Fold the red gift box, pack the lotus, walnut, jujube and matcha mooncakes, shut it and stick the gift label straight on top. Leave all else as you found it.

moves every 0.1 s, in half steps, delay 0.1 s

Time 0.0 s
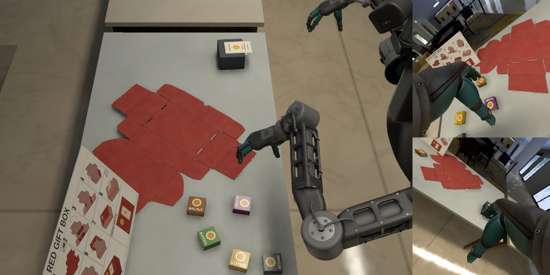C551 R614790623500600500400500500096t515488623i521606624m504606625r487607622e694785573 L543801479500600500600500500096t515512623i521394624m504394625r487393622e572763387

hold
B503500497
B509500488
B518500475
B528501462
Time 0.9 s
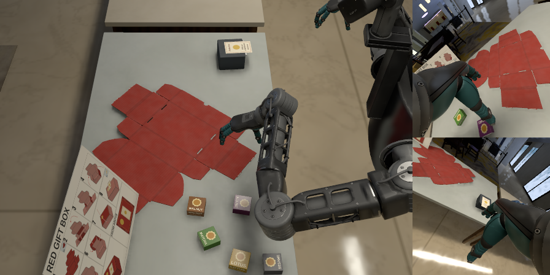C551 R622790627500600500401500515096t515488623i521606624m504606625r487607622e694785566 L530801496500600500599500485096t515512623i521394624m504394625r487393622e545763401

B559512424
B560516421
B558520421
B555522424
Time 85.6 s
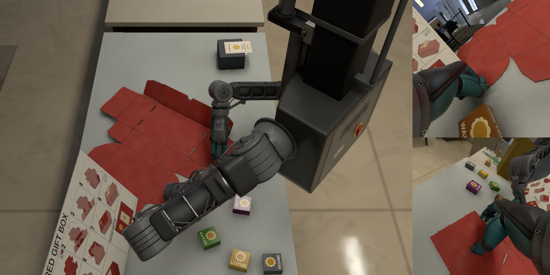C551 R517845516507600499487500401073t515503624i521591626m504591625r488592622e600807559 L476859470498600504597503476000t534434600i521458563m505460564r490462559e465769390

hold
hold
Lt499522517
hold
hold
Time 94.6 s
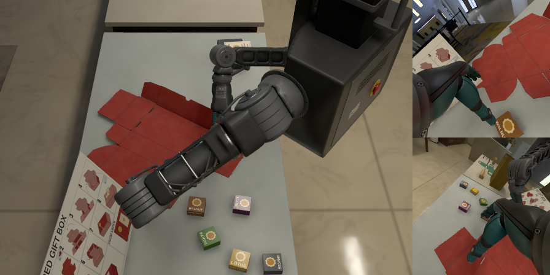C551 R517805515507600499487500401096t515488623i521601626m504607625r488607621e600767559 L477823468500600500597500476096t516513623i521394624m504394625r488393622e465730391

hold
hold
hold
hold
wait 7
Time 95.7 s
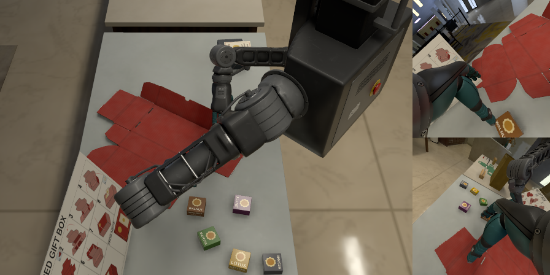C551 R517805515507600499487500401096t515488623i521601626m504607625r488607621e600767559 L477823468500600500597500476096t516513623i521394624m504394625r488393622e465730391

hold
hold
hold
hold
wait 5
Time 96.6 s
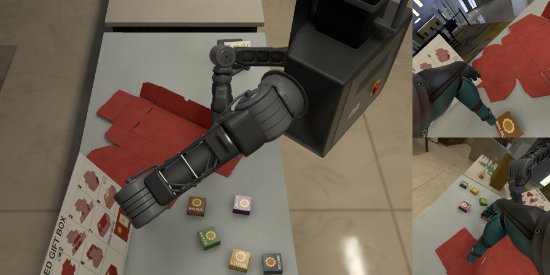C551 R517805515507600499487500401096t515488623i521601626m504607625r488607621e600767559 L477823468500600500597500476096t516513623i521394624m504394625r488393622e465730391

hold
hold
hold
hold
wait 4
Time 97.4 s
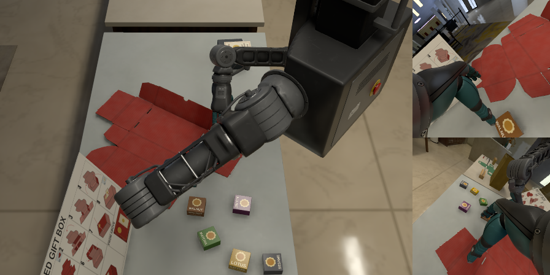C551 R517805515507600499487500401096t515488623i521601626m504607625r488607621e600767559 L477823468500600500597500476096t516513623i521394624m504394625r488393622e465730391

hold
hold
hold
hold
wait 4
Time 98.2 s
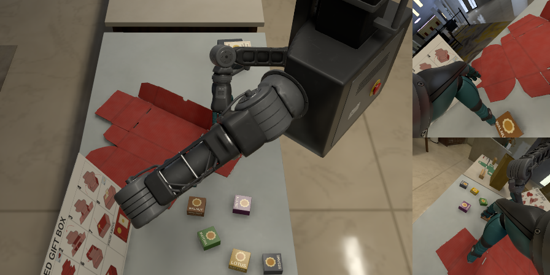C551 R517805515507600499487500401096t515488623i521601626m504607625r488607621e600767559 L477823468500600500597500476096t516513623i521394624m504394625r488393622e465730391

hold
hold
hold
hold
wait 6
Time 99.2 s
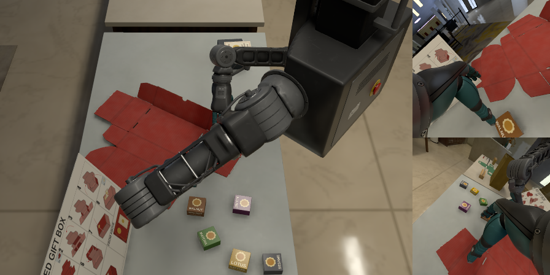C551 R517805515507600499487500401096t515488623i521601626m504607625r488607621e600767559 L477823468500600500597500476096t516513623i521394624m504394625r488393622e465730391

hold
hold
hold
hold
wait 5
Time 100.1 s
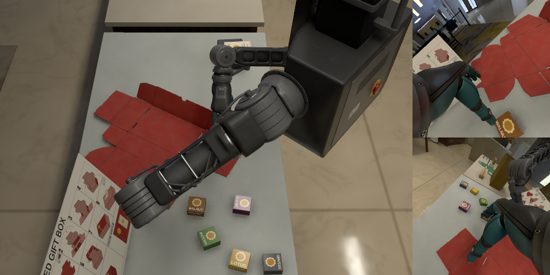C551 R517805515507600499487500401096t515488623i521601626m504607625r488607621e600767559 L477823468500600500597500476096t516513623i521394624m504394625r488393622e465730391

hold
hold
hold
hold
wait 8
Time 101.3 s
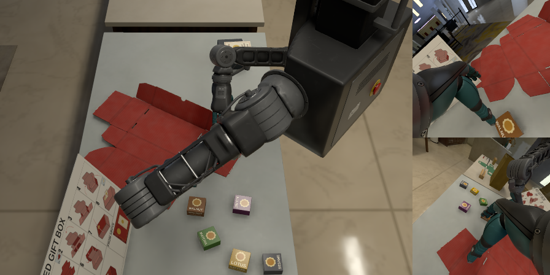C551 R517805515507600499487500401096t515488623i521601626m504607625r488607621e600767559 L477823468500600500597500476096t516513623i521394624m504394625r488393622e465730391

hold
hold
hold
hold
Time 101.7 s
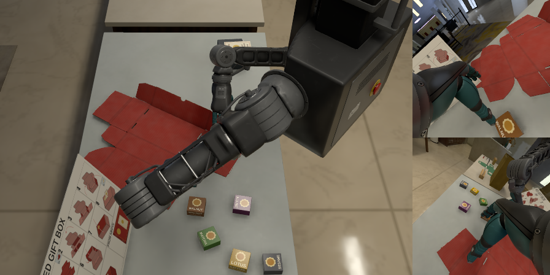C551 R517805515507600499487500401096t515488623i521601626m504607625r488607621e600767559 L477823468500600500597500476096t516513623i521394624m504394625r488393622e465730391

hold
hold
hold
hold
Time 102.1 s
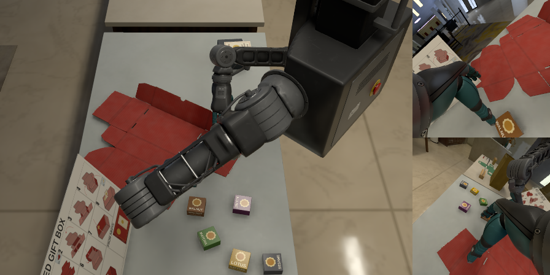C551 R517805515507600499487500401096t515488623i521601626m504607625r488607621e600767559 L477823468500600500597500476096t516513623i521394624m504394625r488393622e465730391

hold
hold
hold
hold
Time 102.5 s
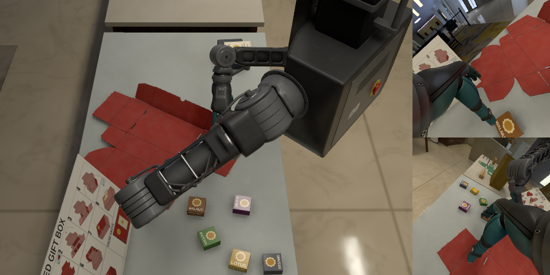C551 R517805515507600499487500401096t515488623i521601626m504607625r488607621e600767559 L477823468500600500597500476096t516513623i521394624m504394625r488393622e465730391

hold
hold
hold
hold
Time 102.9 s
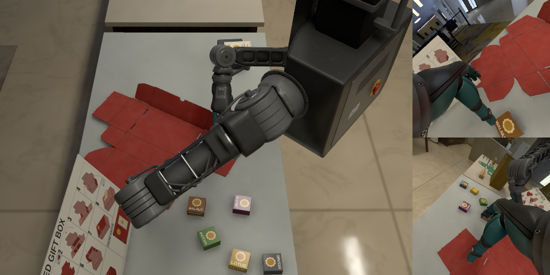C551 R517805515507600499487500401096t515488623i521601626m504607625r488607621e600767559 L477823468500600500597500476096t516513623i521394624m504394625r488393622e465730391

hold
hold
hold
hold
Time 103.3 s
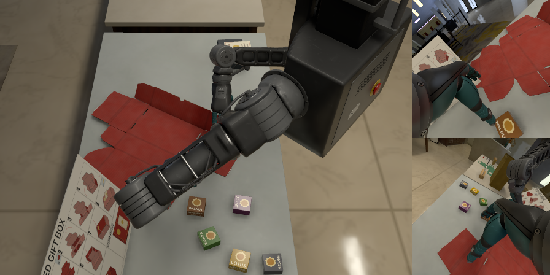C551 R517805515507600499487500401096t515488623i521601626m504607625r488607621e600767559 L477823468500600500597500476096t516513623i521394624m504394625r488393622e465730391

hold
hold
hold
hold
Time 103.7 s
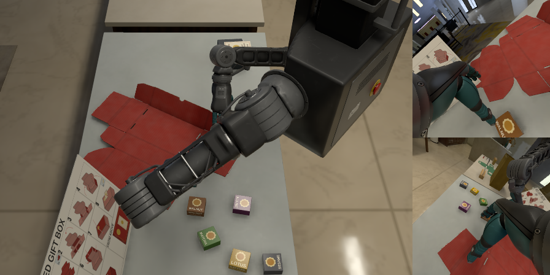C551 R517805515507600499487500401096t515488623i521601626m504607625r488607621e600767559 L477823468500600500597500476096t516513623i521394624m504394625r488393622e465730391

hold
hold
hold
hold
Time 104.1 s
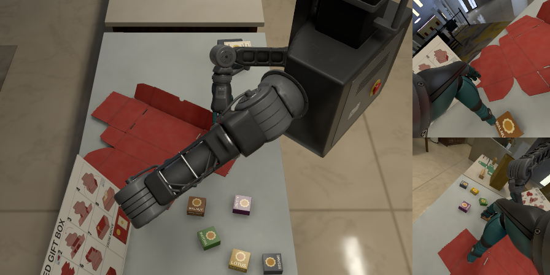C551 R517805515507600499487500401096t515488623i521601626m504607625r488607621e600767559 L477823468500600500597500476096t516513623i521394624m504394625r488393622e465730391

hold
hold
hold
hold
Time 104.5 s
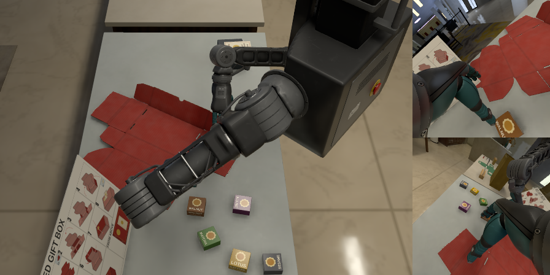C551 R517805515507600499487500401096t515488623i521601626m504607625r488607621e600767559 L477823468500600500597500476096t516513623i521394624m504394625r488393622e465730391

hold
hold
hold
hold
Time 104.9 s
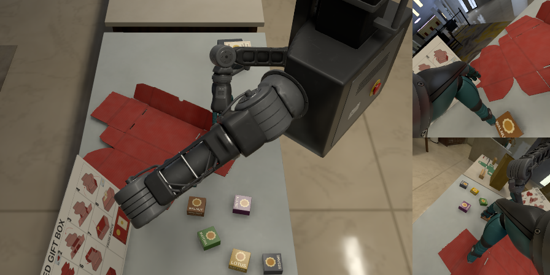C551 R517805515507600499487500401096t515488623i521601626m504607625r488607621e600767559 L477823468500600500597500476096t516513623i521394624m504394625r488393622e465730391

hold
hold
hold
hold
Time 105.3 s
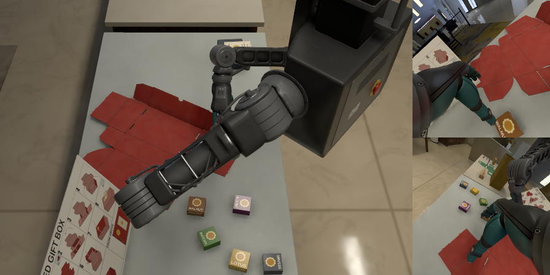C551 R517805515507600499487500401096t515488623i521601626m504607625r488607621e600767559 L477823468500600500597500476096t516513623i521394624m504394625r488393622e465730391

hold
hold
hold
hold
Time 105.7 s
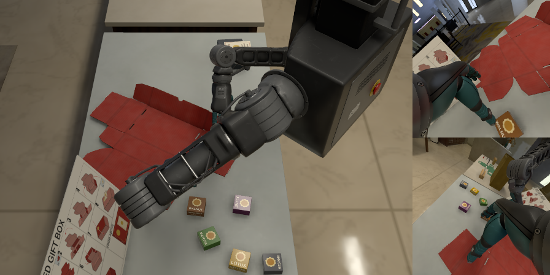C551 R517805515507600499487500401096t515488623i521601626m504607625r488607621e600767559 L477823468500600500597500476096t516513623i521394624m504394625r488393622e465730391

hold
hold
hold
hold
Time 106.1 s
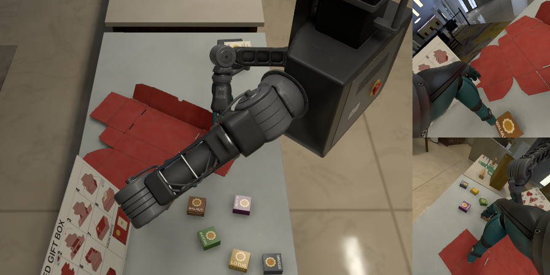C551 R517805515507600499487500401096t515488623i521601626m504607625r488607621e600767559 L477823468500600500597500476096t516513623i521394624m504394625r488393622e465730391

hold
hold
hold
hold
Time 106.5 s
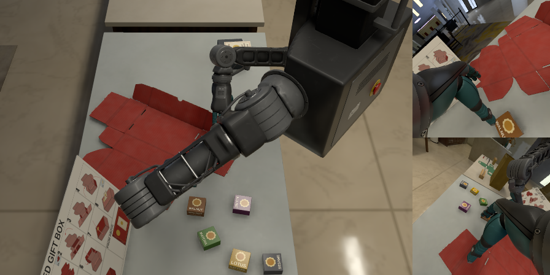C551 R517805515507600499487500401096t515488623i521601626m504607625r488607621e600767559 L477823468500600500597500476096t516513623i521394624m504394625r488393622e465730391

hold
hold
hold
hold
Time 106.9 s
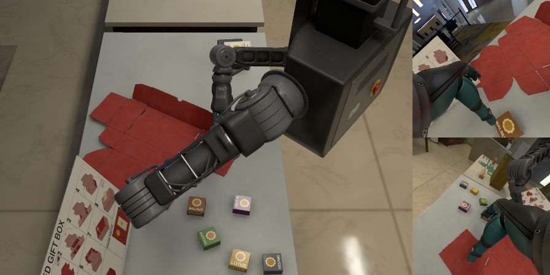C551 R517805515507600499487500401096t515488623i521601626m504607625r488607621e600767559 L477823468500600500597500476096t516513623i521394624m504394625r488393622e465730391

hold
hold
hold
hold
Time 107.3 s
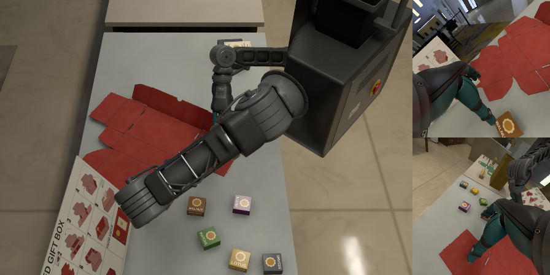C551 R517805515507600499487500401096t515488623i521601626m504607625r488607621e600767559 L477823468500600500597500476096t516513623i521394624m504394625r488393622e465730391

hold
hold
hold
hold
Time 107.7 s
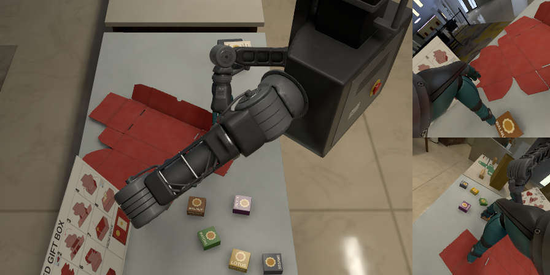C551 R517805515507600499487500401096t515488623i521601626m504607625r488607621e600767559 L477823468500600500597500476096t516513623i521394624m504394625r488393622e465730391

hold
hold
hold
hold
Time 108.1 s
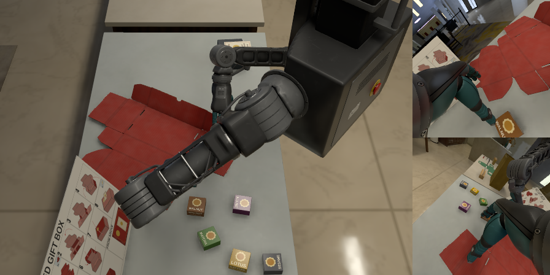C551 R517805515507600499487500401096t515488623i521601626m504607625r488607621e600767559 L477823468500600500597500476096t516513623i521394624m504394625r488393622e465730391

hold
hold
hold
hold
hold
